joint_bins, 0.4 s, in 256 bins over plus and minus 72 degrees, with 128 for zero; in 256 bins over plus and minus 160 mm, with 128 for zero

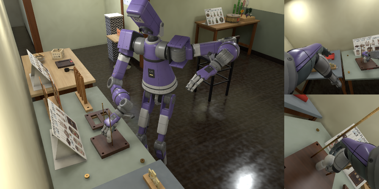R joints 38 13 -57 89 -22 -85 66, 481 -75 101, 15 -27 -95, 95 -22 21, 42, tips 14 17 125, 24 75 125, 7 74 125, -10 41 58. L joints 86 125 -67 119 140 -51 -23, 288 401 490, 17 -38 -91, -95 20 -26, 96, tips 15 12 123, 21 -106 124, 4 -106 125, -13 -107 122. Torso joints 520. Base. Camera 1375 747 1095, -73 -45 -51, -52 85 -2

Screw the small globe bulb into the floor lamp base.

133 158 118 143 158 179 95 97 129 131 128 128 123 128 128 123 128 128 127 134 128 128 128 128 128 128 128 255 128 128 128 128 128 128 128 128 128 128 128 128 128 128 128 128
